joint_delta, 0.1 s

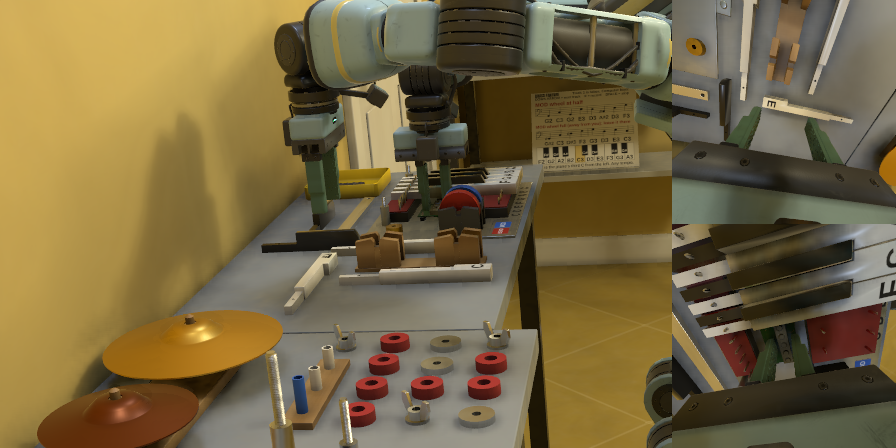R joints 130 9 -101 95 -85 80 -5, 469 24 21, 1 0 -100, -100 -1 -1, 23. L joints 145 46 -111 90 -75 85 41, 570 296 106, 1 0 -100, -1 100 0, 62. Torso joints 317. Base. Camera 146 1732 468, 27 -93 -26, -96 -25 -11

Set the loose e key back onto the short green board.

R503501503501504503500505 L499500500500499499500500 B500500500
